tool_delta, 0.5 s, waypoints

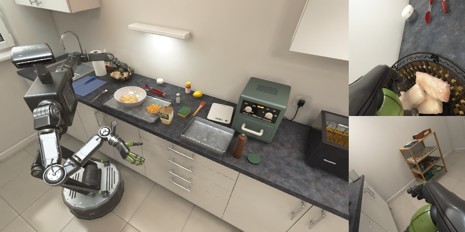R -173 801 671, 89 43 18, 20 0 -98, 96, tips 15 -12 123, 21 106 124, 4 106 126, -13 107 121, -27 101 104. L -476 861 1701, 0 98 22, -100 2 -7, 28, tips 15 -17 124, 15 -76 125, 6 -44 75, -10 -40 66, -21 -39 60. Base. Camera 911, 0 63 77, 100 -1 0

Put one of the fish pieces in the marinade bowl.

R500500500500500500500t500499500i500500500m500500500r500499500l499503498 L502501508500500500501t500500500i500501500m500500500r500500500l500500501 B500500500
